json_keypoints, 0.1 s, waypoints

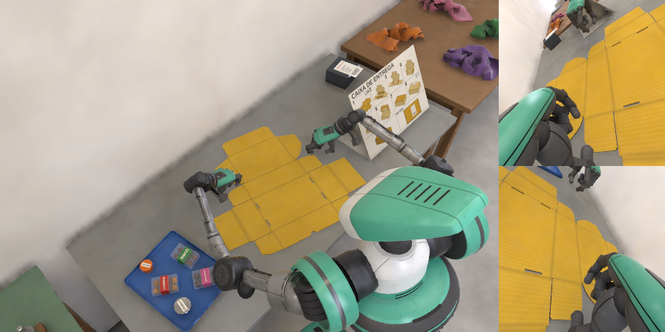R 616 -171 74, 8 11 -99, 38 91 13, 27, tips 16 18 108, 16 77 111, 6 44 74, -10 40 66, -21 39 59. L 621 210 83, 5 -13 -99, -34 93 -14, 27, tips 15 -18 110, 16 -76 112, 6 -44 73, -10 -40 65, -21 -39 59. Base. Camera -263 486 1378, 58 -23 -78, -46 -89 -7
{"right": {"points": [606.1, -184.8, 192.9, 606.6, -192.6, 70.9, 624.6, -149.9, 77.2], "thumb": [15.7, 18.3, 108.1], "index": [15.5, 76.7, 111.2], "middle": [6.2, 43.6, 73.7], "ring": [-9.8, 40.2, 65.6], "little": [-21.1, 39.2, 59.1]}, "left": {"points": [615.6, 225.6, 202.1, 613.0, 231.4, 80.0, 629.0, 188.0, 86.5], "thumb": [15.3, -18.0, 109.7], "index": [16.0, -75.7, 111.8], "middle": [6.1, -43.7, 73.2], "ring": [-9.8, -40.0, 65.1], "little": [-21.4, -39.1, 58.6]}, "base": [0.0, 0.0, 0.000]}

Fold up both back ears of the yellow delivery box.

{"right": {"points": [614.6, -183.2, 152.4, 618.5, -190.6, 30.8, 634.3, -151.8, 36.3], "thumb": [15.7, 23.3, 107.1], "index": [16.5, 70.7, 107.2], "middle": [6.2, 43.6, 71.3], "ring": [-9.8, 40.2, 63.1], "little": [-20.7, 39.5, 57.5]}, "left": {"points": [632.6, 224.4, 160.6, 632.3, 227.6, 38.9, 643.8, 189.1, 44.7], "thumb": [16.3, -26.0, 108.7], "index": [17.0, -67.7, 108.8], "middle": [6.1, -43.7, 71.2], "ring": [-9.8, -41.0, 63.2], "little": [-21.4, -39.1, 57.6]}, "base": [0.0, 0.4, 0.000]}
